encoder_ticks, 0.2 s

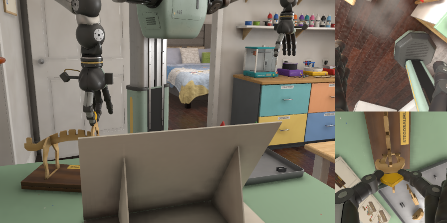R joints 86 104 -106 109 -71 -5 -35, 280 -581 207, 0 0 -100, -62 79 0, 18, tips 0 -19 144, 23 87 141, 0 17 146, -23 87 141. L joints 133 64 -130 123 -80 14 -126, 424 349 371, 0 0 -100, 0 -100 0, 126, tips 0 76 145, 23 -74 147, 0 -74 147, -23 -74 147. Torso joints 840. Base. Camera 1003 -1040 439, -67 70 -25, 72 69 1
3031,3236,844,3284,1236,1990,1652,18,0,-19,144,23,87,141,0,17,146,-23,87,141,3559,2779,573,3453,1132,2211,617,126,0,76,145,23,-74,147,0,-74,147,-23,-74,147,840,0,0,2048

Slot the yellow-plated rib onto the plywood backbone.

3026,3212,842,3249,1227,2021,1638,3,0,-4,138,23,87,141,0,-7,135,-23,87,141,3558,2778,573,3452,1133,2211,616,126,0,76,145,23,-74,147,0,-74,147,-23,-74,147,840,0,0,2048
